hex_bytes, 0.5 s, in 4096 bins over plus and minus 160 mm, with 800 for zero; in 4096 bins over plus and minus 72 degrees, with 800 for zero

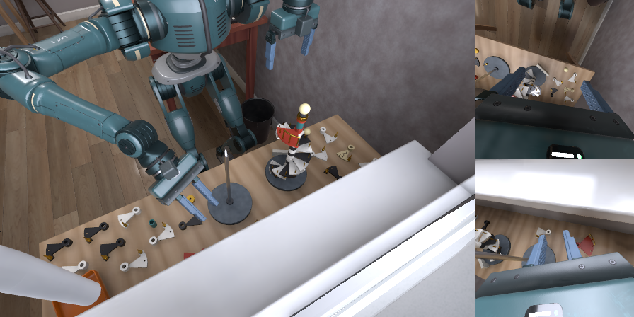R -74 506 213, 62 66 -43, -58 1 -81, 33. L 131 378 591, 0 100 0, 85 0 53, 110. Base. Camera 677, -1 82 57, 100 1 0

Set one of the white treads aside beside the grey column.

5B8764BB89858B56CAB39800800800800800800000800800800
